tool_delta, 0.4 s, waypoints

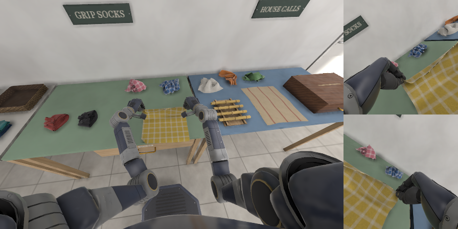R 91 572 511, -22 89 39, -18 -43 88, 0, tips 19 46 123, 22 54 127, 5 39 121, -12 47 121, -28 49 110. L -189 571 495, 16 89 42, -7 43 -90, 0, tips 11 -46 123, 21 -48 125, 4 -53 127, -13 -47 122, -28 -49 109. Base. Camera 1492, 0 79 61, 100 0 0

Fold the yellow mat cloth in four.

R510449478496498501500t501529484i498477490m500500500l500500500 L510546481505502503500t508471484i498518491m501512494l500500500 B500500500
